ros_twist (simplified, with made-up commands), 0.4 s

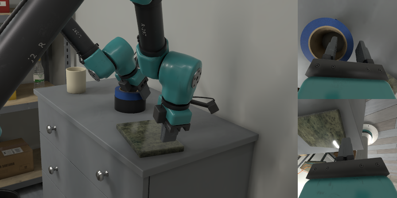R 539 -272 917, 12 22 -97, -45 -85 -26, 0. L 761 28 920, 58 -1 -82, 0 -100 1, 50. Camera -162 -776 1299, 73 60 -31, 64 -76 4

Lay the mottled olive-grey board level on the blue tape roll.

right_twist: {linear: {x: 0.000, y: 0.000, z: 0.000}, angular: {x: 0.00, y: 0.00, z: 0.00}}
right_gripper: {position: 0.000}
left_twist: {linear: {x: -0.001, y: -0.002, z: 0.123}, angular: {x: -0.02, y: 0.13, z: -0.11}}
left_gripper: {position: 0.050}
